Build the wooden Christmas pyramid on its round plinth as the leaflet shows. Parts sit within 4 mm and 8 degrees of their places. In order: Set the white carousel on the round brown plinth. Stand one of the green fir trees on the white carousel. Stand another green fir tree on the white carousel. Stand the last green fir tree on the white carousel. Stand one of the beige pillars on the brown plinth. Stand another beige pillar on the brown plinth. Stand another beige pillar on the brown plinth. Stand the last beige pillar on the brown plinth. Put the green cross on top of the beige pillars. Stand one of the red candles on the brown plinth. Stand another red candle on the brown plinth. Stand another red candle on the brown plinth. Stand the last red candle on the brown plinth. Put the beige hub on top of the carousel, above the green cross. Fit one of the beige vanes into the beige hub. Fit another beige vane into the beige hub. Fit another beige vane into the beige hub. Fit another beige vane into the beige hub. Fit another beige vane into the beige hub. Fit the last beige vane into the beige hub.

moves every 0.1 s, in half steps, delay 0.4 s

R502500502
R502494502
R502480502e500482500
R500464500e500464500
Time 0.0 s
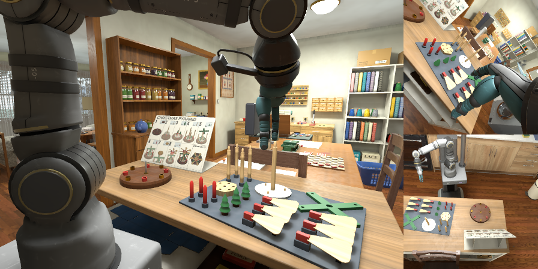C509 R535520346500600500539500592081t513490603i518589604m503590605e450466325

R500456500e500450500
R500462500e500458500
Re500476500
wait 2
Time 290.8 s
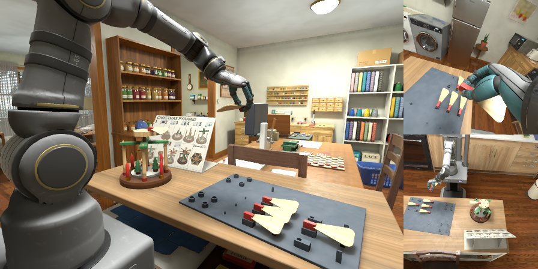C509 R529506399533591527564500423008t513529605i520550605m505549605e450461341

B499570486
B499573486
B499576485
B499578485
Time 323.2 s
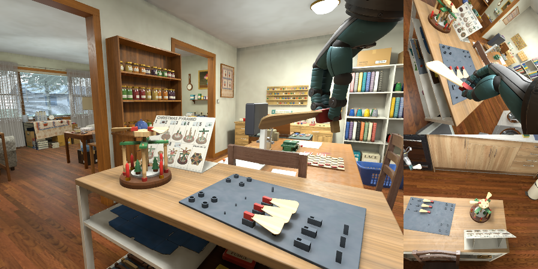C509 R547505321499600499507501600008t513530605i520550606m505550605e627464297

B507544440
B508549435
B509553430
B511556426
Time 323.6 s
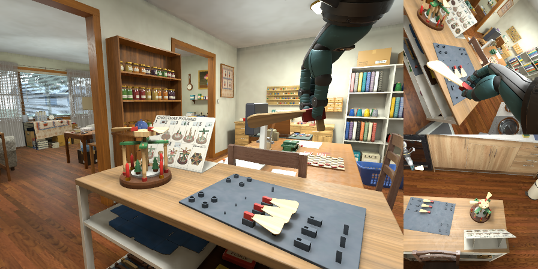C509 R543506327499600499522501598008t513530605i520551606m505550605e619464291

B512558422
B512561418
B512563414
B513565412
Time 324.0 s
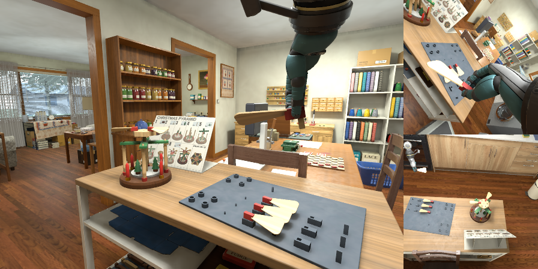C509 R540506333499600499538501592008t513530605i520551606m505550605e607464284

B514567411
B514568409
B514568408
Rt500507498m500497499 B513568408
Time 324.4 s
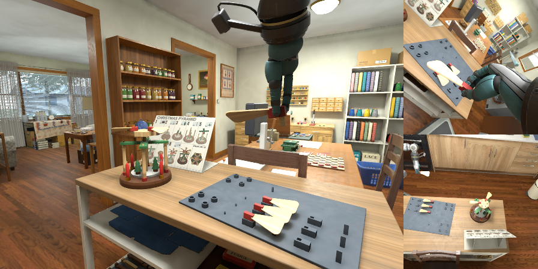C509 R536505344499600500561501579008t513530605i520551606m505550605e591464280

B513568409
B513567410
B514566411
B513564414
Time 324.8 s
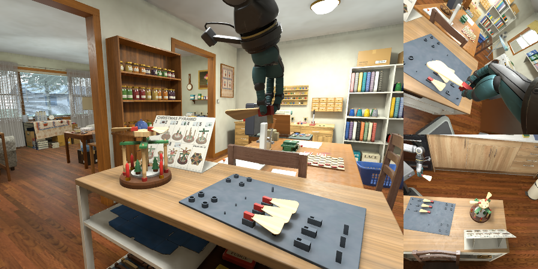C509 R536506355499600500579501561008t513530605i520550606m505550605e572464279

B512562416
B511560420
B511557423
B510554428
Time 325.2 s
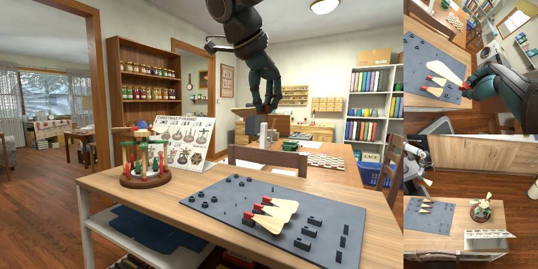C509 R537506365499600500591501542008t512530605i520550606m505550606e555464283

B509551432
B508547438
B508542443
B507538449
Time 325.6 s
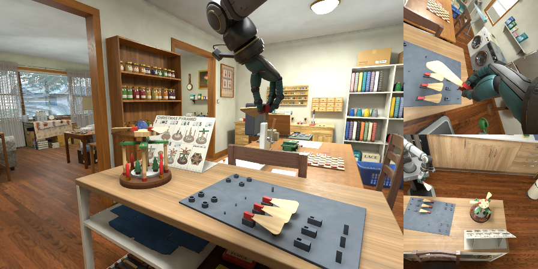C509 R542506374499600500598501519008t512530605i520550606m505550606e541464290

B505533455
B504529462
B503523469
B503518476
